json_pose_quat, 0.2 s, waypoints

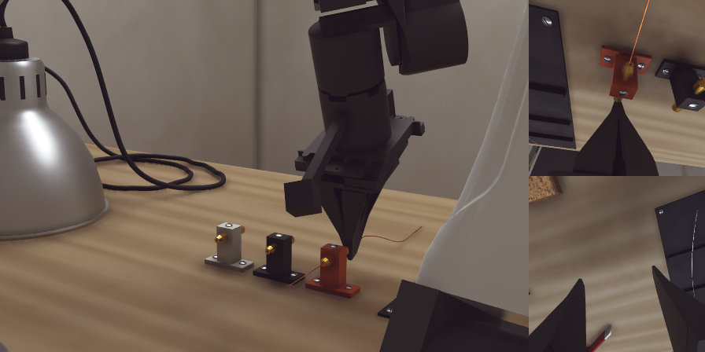R 399 -294 916, -6 0 -100, -4 100 1, 75. L 378 -20 829, 36 7 -93, -18 98 0, 0. Camera -152 -405 1050, 71 66 -23, 68 -73 0
{"right": {"position": [0.399, -0.294, 0.916], "rotation": [0.028, 0.018, -0.999, -0.002], "gripper": 0.075}, "left": {"position": [0.378, -0.020, 0.829], "rotation": [0.184, -0.089, 0.979, 0.018], "gripper": 0.000}}

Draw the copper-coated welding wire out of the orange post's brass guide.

{"left": {"rotation": [0.185, -0.087, 0.979, 0.016]}}
